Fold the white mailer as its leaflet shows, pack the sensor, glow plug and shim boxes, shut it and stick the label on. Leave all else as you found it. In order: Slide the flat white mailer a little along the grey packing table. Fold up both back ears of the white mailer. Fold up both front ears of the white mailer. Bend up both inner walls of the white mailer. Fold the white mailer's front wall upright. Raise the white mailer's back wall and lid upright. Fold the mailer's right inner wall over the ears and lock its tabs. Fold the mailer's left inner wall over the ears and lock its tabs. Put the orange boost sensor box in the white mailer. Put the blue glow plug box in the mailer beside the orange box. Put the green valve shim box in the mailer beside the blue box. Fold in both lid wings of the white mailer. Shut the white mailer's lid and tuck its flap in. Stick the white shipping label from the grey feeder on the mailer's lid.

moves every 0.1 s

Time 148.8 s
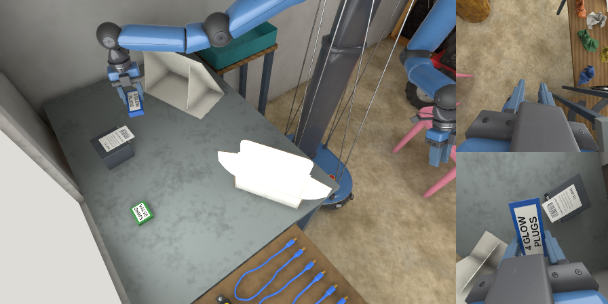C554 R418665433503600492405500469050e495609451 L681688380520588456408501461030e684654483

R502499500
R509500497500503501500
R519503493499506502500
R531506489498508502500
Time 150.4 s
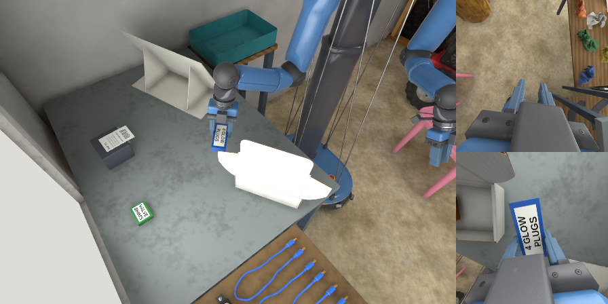C554 R499681405491599488401492510050e561654456 L681688380520588456408501460030e684654482

R559511478500504498500
R559511477500505498500
R558511475500507497500
R555510473500510496500
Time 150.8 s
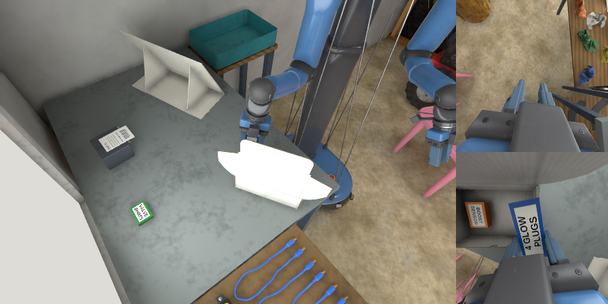C554 R525686395493599490402495520050e572655462 L681688380520588456408501460030e684654482

R551510472500513496500
R541509475501512496500
R527506481501509496500
R514502489500506498500
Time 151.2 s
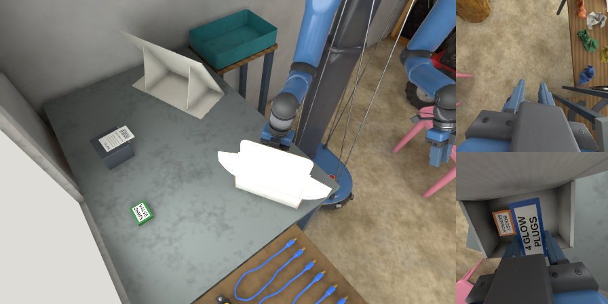C554 R541689386496600492407499536050e572655461 L681688380520588456408501461030e684654483

R505501496
hold
hold
R500501500
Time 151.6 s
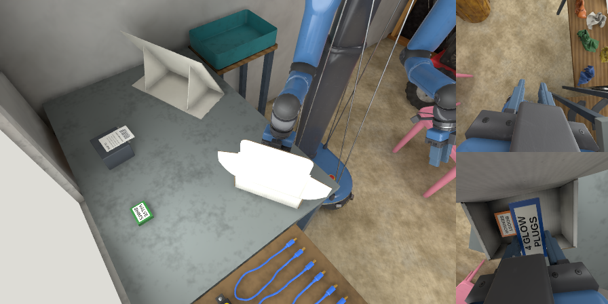C554 R541689385496600492407499537050e572655461 L681688380520588456408501461030e684654483

R500513500
R500527500
R500536501
R500537501
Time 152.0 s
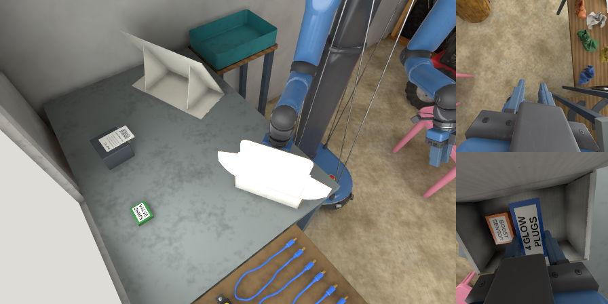C554 R541702385496600492407499537050e573655463 L681688380519588456408501461030e684654483

R500532500
R501525500
R501517501
R500510500500500500508
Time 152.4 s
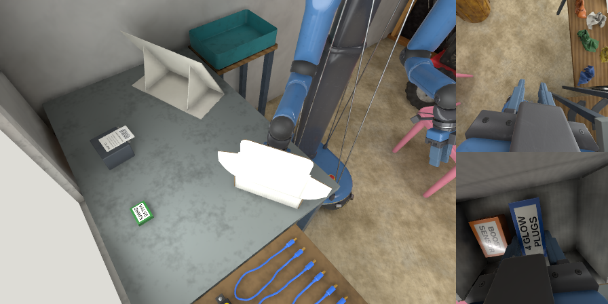C554 R541712385496600492407499537050e573655464 L681688380519588456408501461030e684654483

R500504500
hold
hold
hold
hold
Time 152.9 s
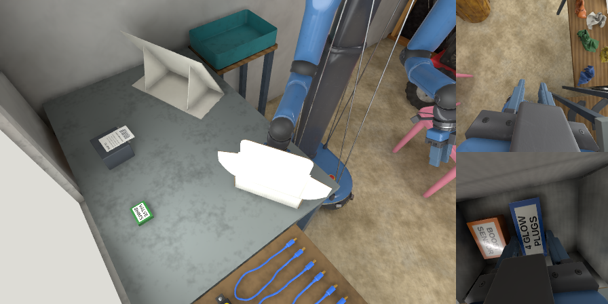C554 R541713385496600492407500537058e573655464 L681688380519588456408501461030e684654483

R500500500
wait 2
R500492500
R500481500
R500467500
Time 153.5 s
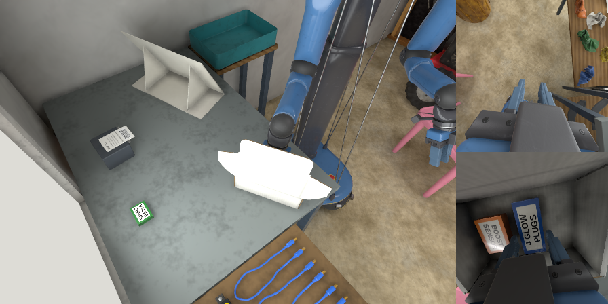C554 R541707385496600492407500537058e573655464 L681688380520588456408501461030e684654483

R498456501499501500503
R489452501497502501500
R479453502494502502507
R466456503491504502500
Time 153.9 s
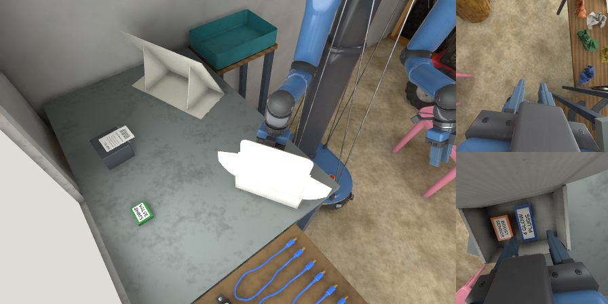C554 R535686386494599485408501539065e573655462 L681688380519588456408501461030e684654483

R456459504489505503510
R451462503489505503500
R449464502491505502505
R448465499492504501500
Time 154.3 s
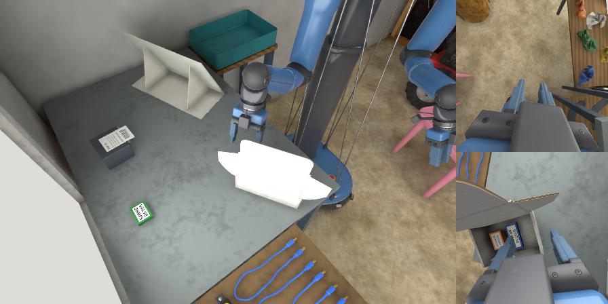C554 R516671387490595471411504545074e567654457 L681687380519588456408501461030e684654483

R447466496493504501505
R446469491495504501500
R446473487497504501505
R445477482498505502500
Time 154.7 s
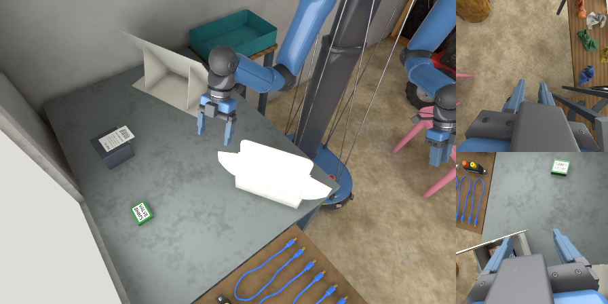C554 R489656382487592464414507551084e550650445 L681688380519588456408501461030e684654483

R446481477499505503505
R446485473500507503500
R446489470500508503503
R447492467499509504500
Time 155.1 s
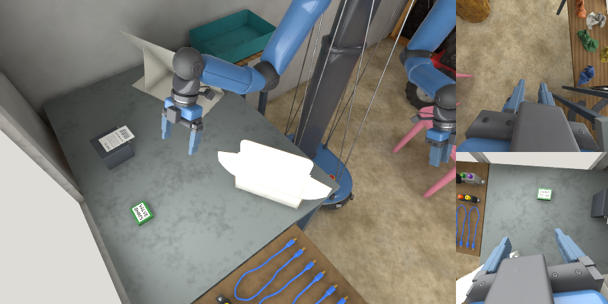C554 R464650370480592465420505559092e533639433 L681688380519588456408501461030e684654483

R448494466499511504500
R448495465499512505500
R448496465498513505500
R451497466498513505500
